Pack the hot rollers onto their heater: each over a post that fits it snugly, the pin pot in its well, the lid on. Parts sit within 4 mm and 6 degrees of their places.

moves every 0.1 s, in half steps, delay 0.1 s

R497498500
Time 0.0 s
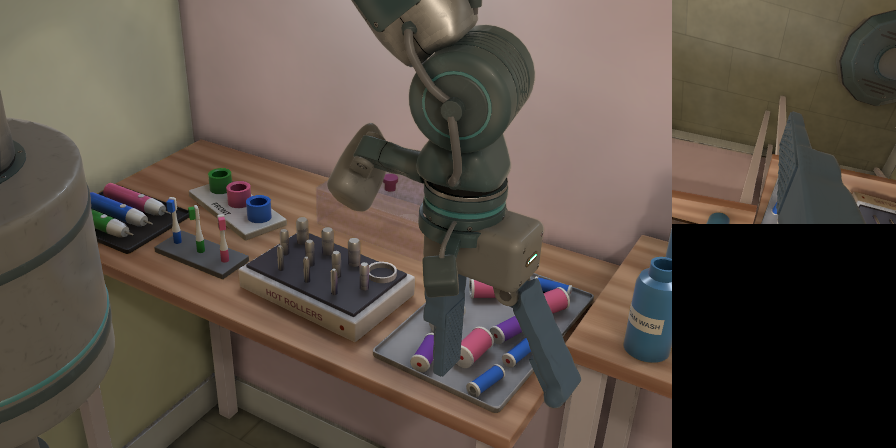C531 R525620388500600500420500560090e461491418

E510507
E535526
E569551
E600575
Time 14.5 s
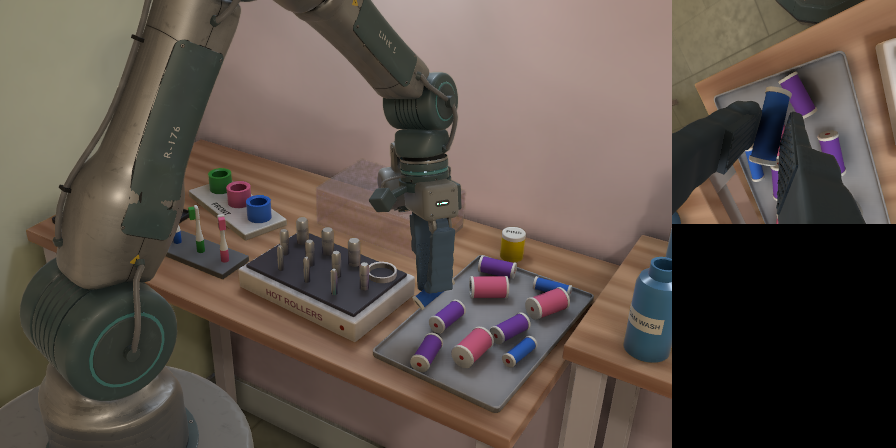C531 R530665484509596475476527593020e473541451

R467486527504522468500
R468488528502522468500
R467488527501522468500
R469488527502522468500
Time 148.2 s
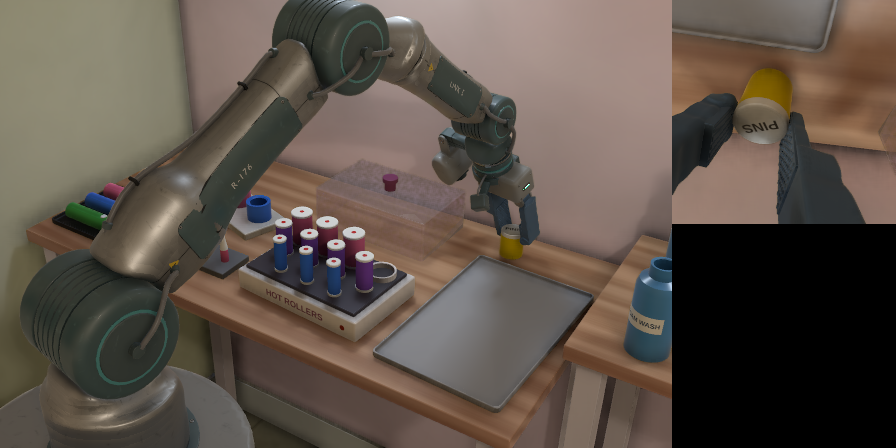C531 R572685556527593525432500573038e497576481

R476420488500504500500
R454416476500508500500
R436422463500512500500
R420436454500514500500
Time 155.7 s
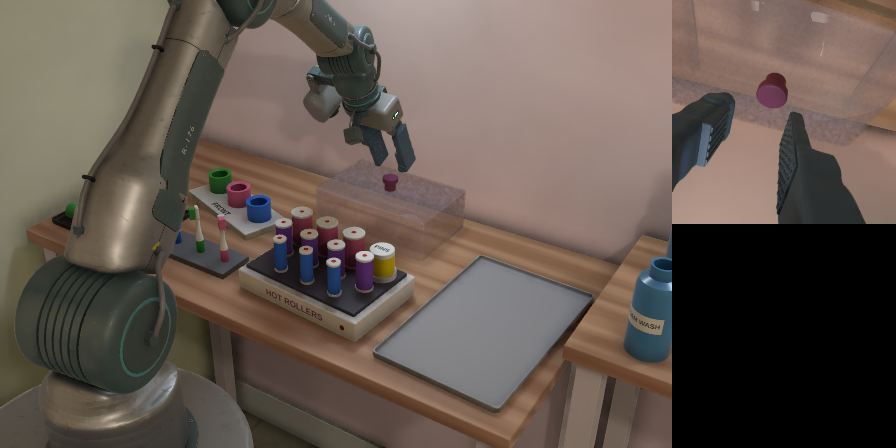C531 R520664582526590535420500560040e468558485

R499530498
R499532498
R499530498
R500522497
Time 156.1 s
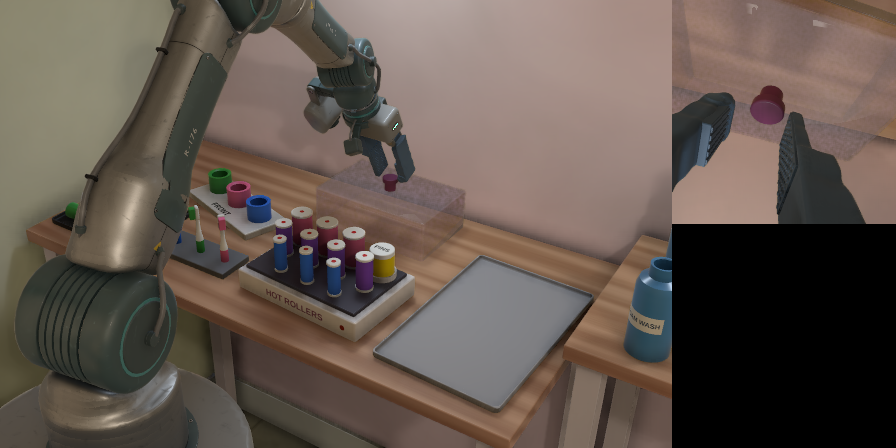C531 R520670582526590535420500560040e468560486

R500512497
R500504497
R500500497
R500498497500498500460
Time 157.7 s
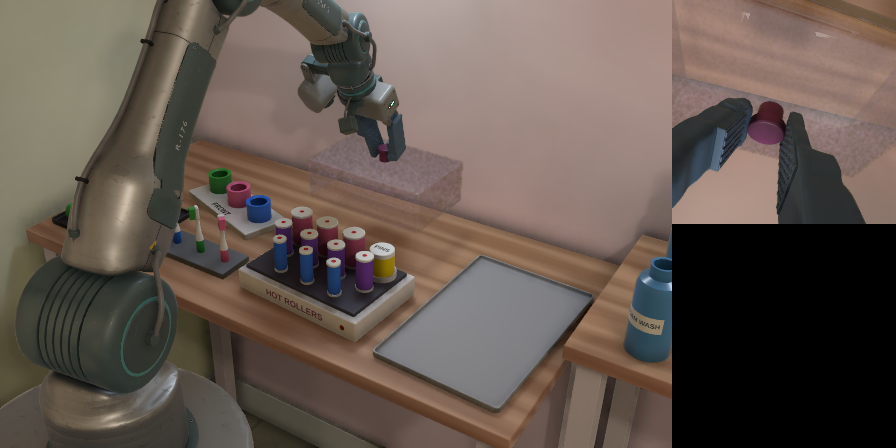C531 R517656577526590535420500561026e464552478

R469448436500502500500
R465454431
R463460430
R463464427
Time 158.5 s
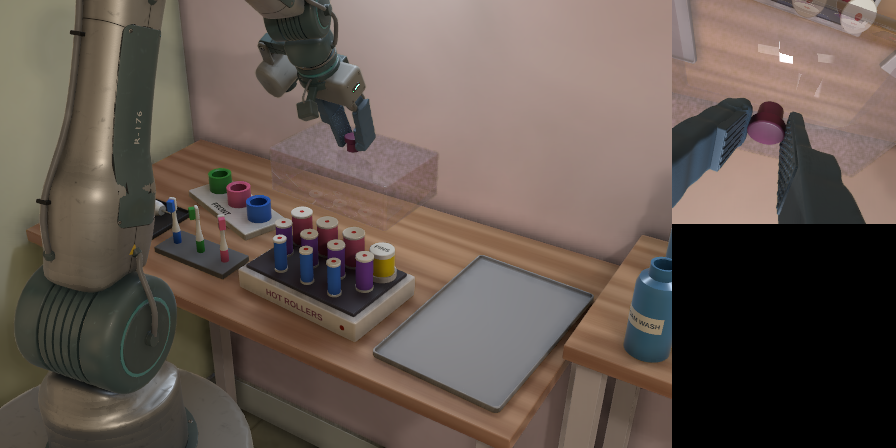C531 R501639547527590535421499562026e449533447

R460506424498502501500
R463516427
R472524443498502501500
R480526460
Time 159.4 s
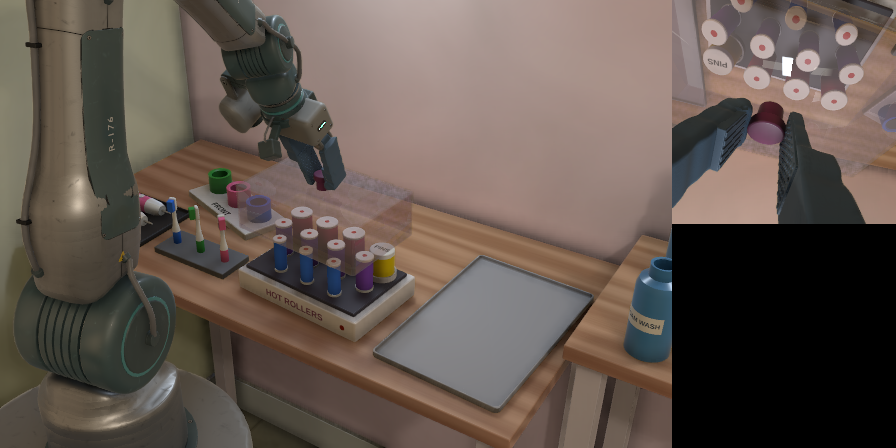C531 R492645528527590534422500563026e444530436

R500508497
R500522497
R500538497
R499544498
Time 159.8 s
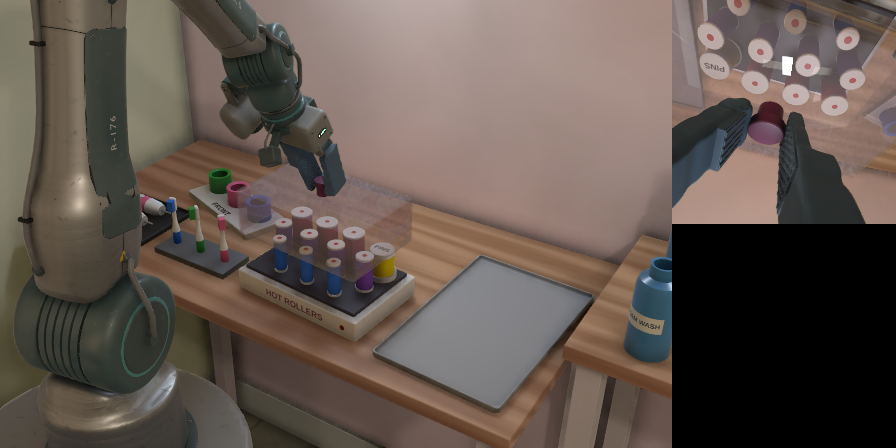C531 R492648528527590534422500563026e444530437

R499540498500498500500
R497532497
R499530496
R500528497
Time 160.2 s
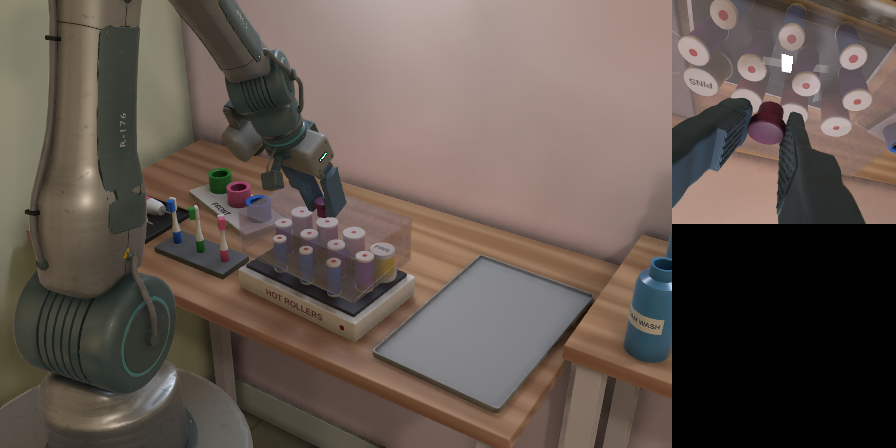C531 R492658528527590534422500562026e447532444

R500524497
R500516497
R499510498
R499508498
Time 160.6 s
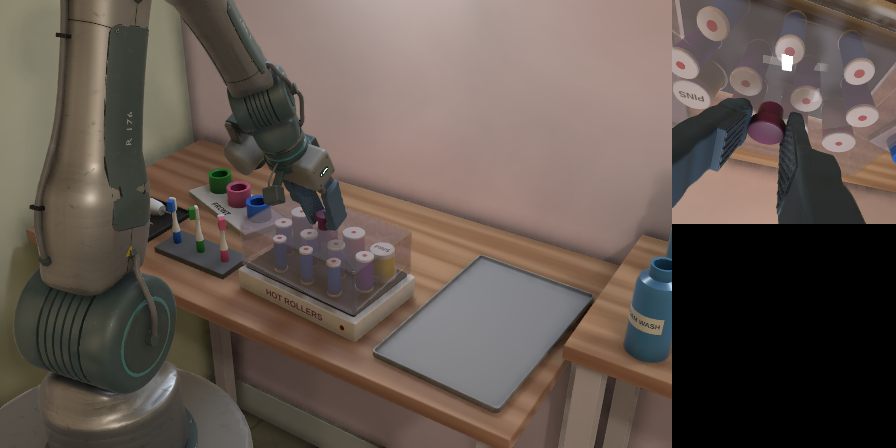C531 R492663528527590534422499562026e449533448

R499508498
R500506497
R500502497
hold
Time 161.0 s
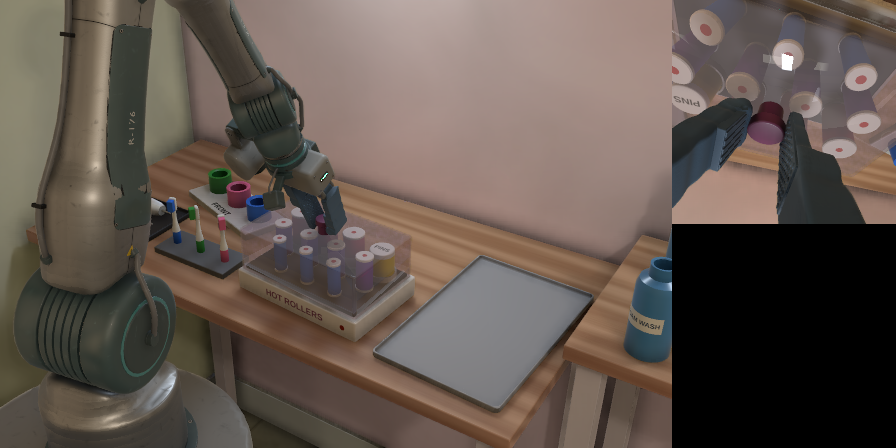C531 R492664528527590534422499562026e450534449

hold
R499496498
hold
hold
hold
R500498497500500500511
R500500497
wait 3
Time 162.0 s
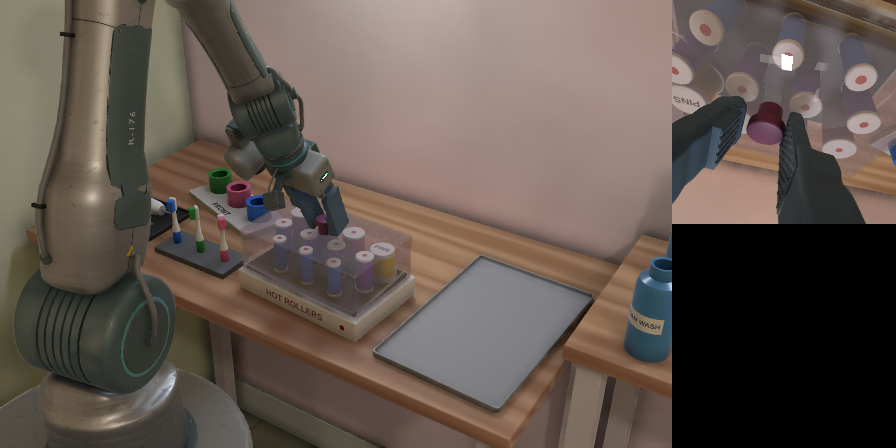C531 R492664528527590534422499562038e450534449

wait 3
R499498498
R493498501
R490492500
R487482493
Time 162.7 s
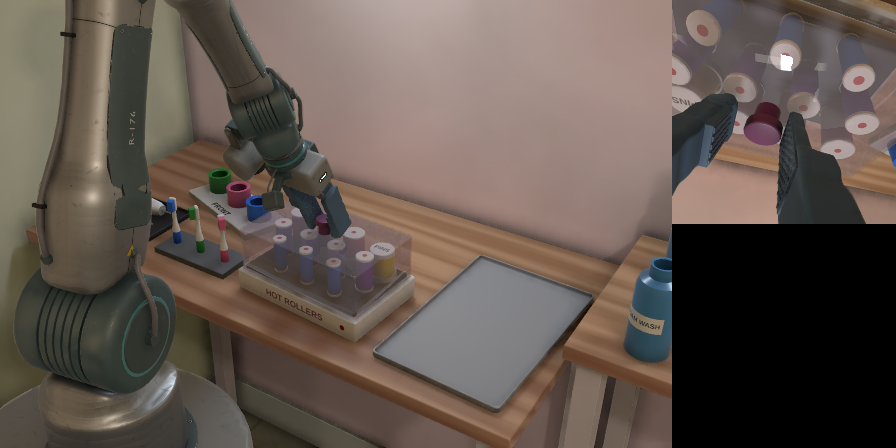C531 R491665528527590534422500562038e450534449

R485468484
R479454474
R475444469500500500522
R471436461
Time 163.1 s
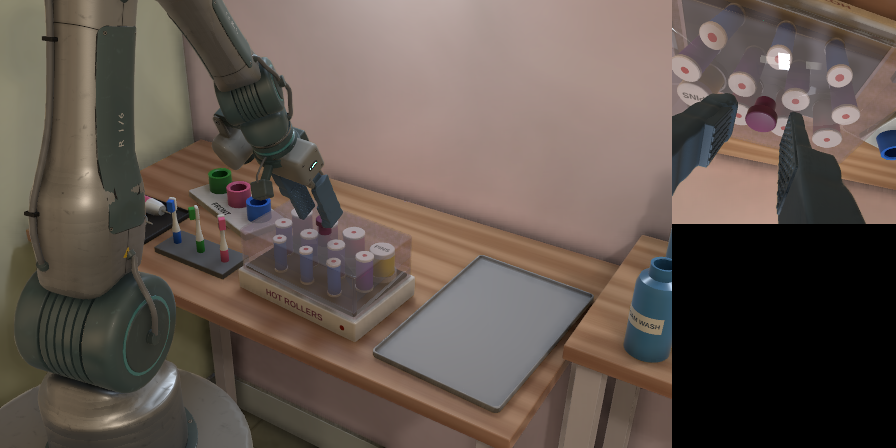C531 R487657525527590534422500562038e446532442

R471434461
R475442466
R481458477
R491478489
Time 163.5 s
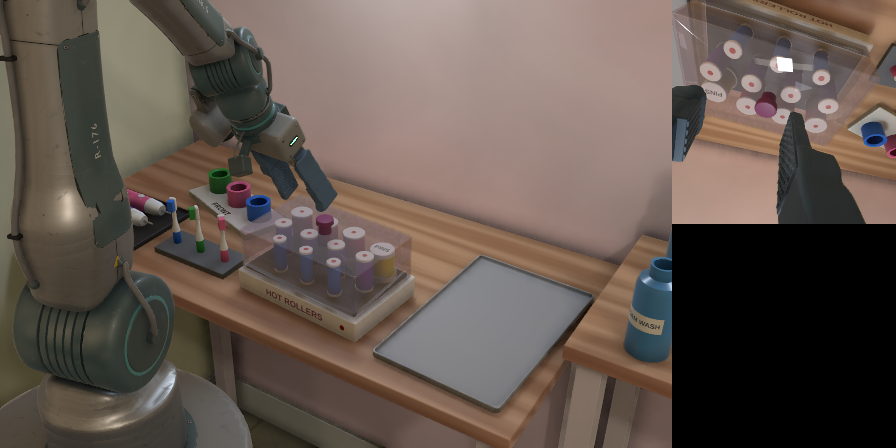C531 R482645518527590534422500562060e439529426

hold
hold
hold
hold
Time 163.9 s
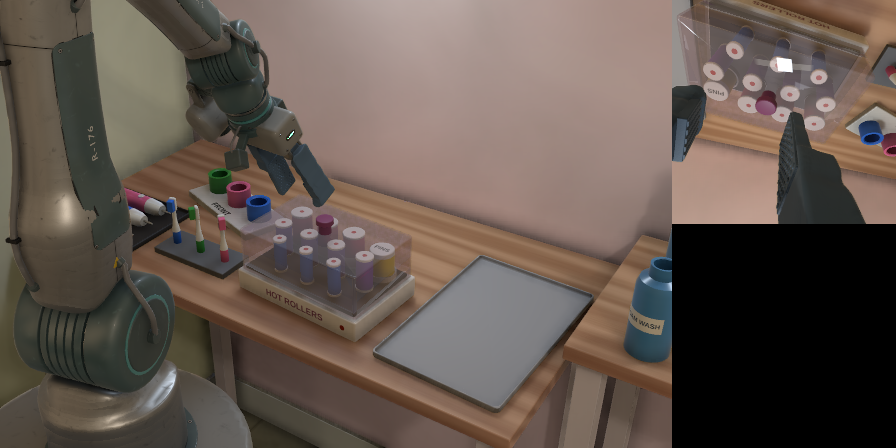C531 R482643517527590534422500563060e438529423

hold
hold
hold
hold
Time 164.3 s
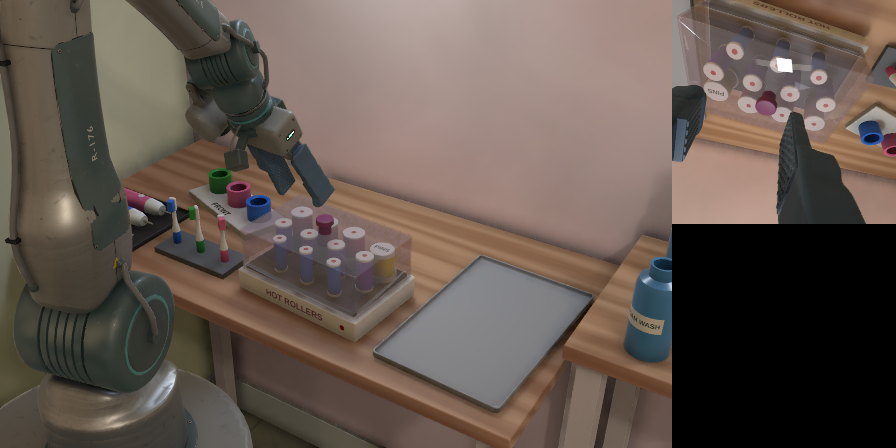C531 R482643517527590534422500563060e438529423

hold
hold
hold
hold
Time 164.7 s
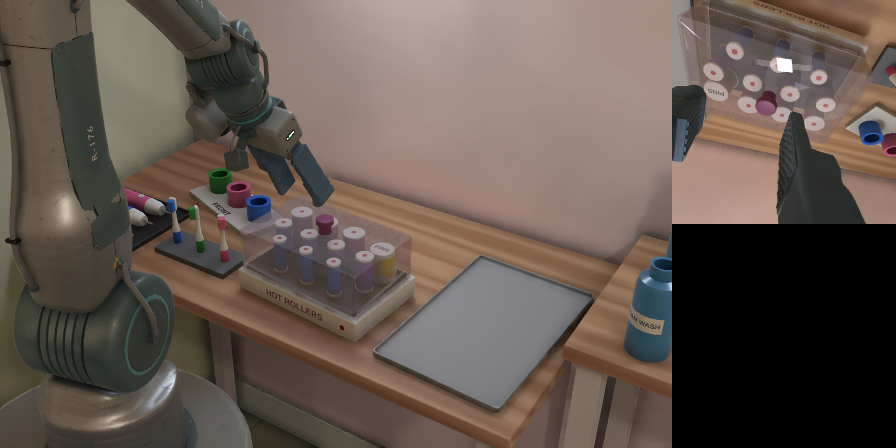C531 R482643517527590534422500563060e438529423

done
